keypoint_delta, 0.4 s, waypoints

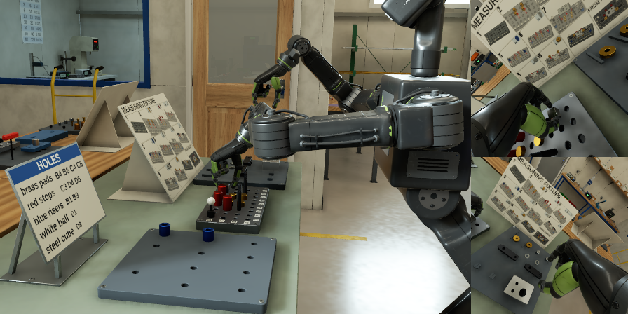R 105 177 1579, 0 100 0, -100 0 6, 28, tips 15 17 124, 15 76 125, 6 44 75, -10 40 66, -21 39 60. L -22 370 1275, 1 100 -1, 99 -1 -15, 17, tips 15 -24 125, 15 -67 126, 6 -45 63, -10 -42 56, -22 -41 52. Base. Camera 399, 0 22 97, 100 -2 0

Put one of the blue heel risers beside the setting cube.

R500500500505500499496500500t499500500i500500500m500500500r500500499l500500500 L497452473510499496492499504t500506500i500493499m500502510r500501506l501503506 B500500500
